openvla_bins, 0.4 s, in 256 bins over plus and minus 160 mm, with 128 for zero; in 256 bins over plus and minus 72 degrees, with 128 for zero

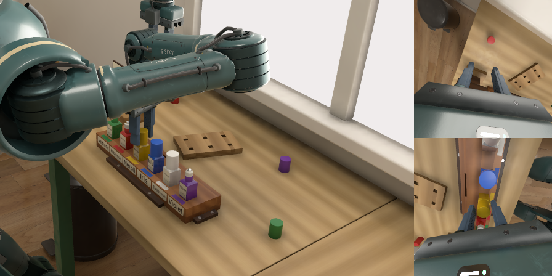R -143 -6 1233, -8 87 49, -54 38 -75, 35. L -124 -237 1496, -7 87 49, 78 36 -51, 40. Base. Camera 699, 7 -87 -49

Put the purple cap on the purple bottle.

128 124 126 128 128 128 87 128 128 128 128 128 128 93 128 128 128
